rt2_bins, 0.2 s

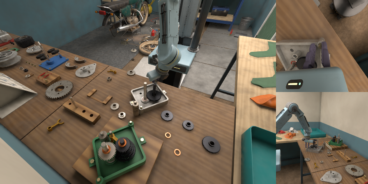R 471 84 56, -16 -30 -94, -88 48 0, 17. Base. Camera 1006 273 538, -60 -35 -72, -48 88 -3

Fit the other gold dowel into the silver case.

0 128 128 128 128 128 128 172 128 128 128
